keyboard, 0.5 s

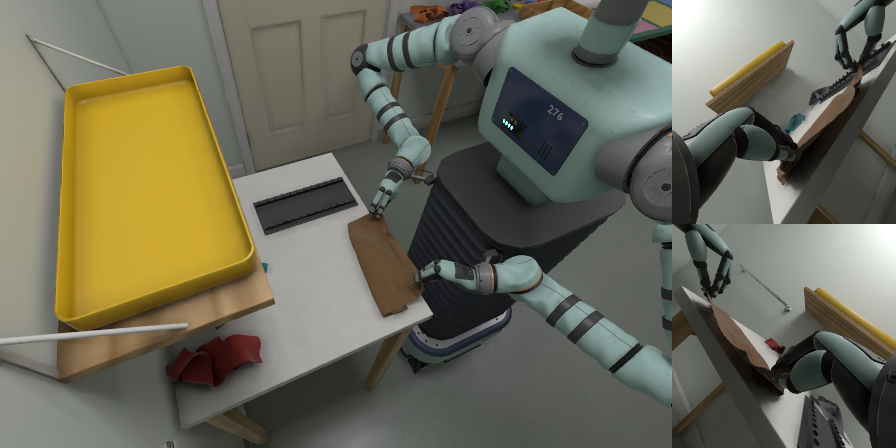R 124 668 528, -37 77 -52, -45 -64 -63, 0, tips 12 35 104, 18 43 105, 4 44 104. L 205 668 345, -63 77 7, 77 64 -8, 0, tips 11 -34 106, 19 -41 105, 3 -41 107. Base. Camera 709, 2 80 59, 100 -3 0

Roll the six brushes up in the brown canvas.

R> a12 r15 s5 i2 e3 l2 thumb 0 2 -1 index -1 -2 -1 middle 0 -1 -1 L> a13 r17 s5 q3 l3
